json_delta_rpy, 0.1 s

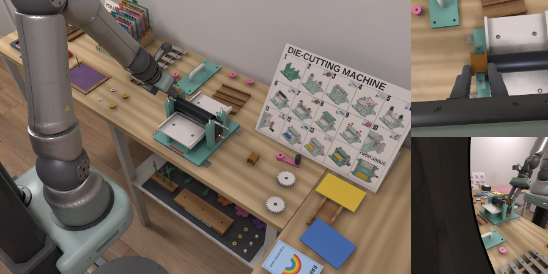R 472 79 155, 50 0 -87, 1 -100 0, 25. Camera -168 -634 981, 50 45 -74, 63 -78 -5

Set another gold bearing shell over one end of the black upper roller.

{"arm": {"position": {"x": 0.0, "y": -0.1, "z": -2.5}, "rotation": {"roll": -0.2, "pitch": 0.0, "yaw": -0.1}, "grip": 0.15}}
